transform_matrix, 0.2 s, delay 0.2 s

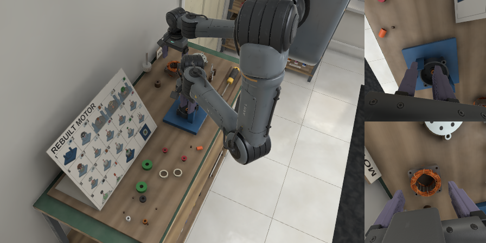R 446 -209 95, 0 0 -100, -100 9 0, 87. L 265 45 126, 0 0 -100, 92 -39 0, 31. Base. Camera -37 849 1087, 23 -59 -78, -90 -44 6
right matrix: -0.094 -0.996 -0.004 0.446 -0.996 0.094 0.002 -0.209 -0.002 0.004 -1.000 0.095; gripper: 0.087
left matrix: 0.388 0.922 0.003 0.265 0.922 -0.388 -0.002 0.045 -0.001 0.003 -1.000 0.126; gripper: 0.031
base: 0.000 0.000 0.000

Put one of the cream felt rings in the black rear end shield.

right matrix: -0.094 -0.996 -0.003 0.446 -0.996 0.094 0.002 -0.209 -0.001 0.004 -1.000 0.095
left matrix: 0.387 0.922 0.003 0.236 0.922 -0.387 0.000 0.131 0.001 0.002 -1.000 0.108; gripper: 0.043
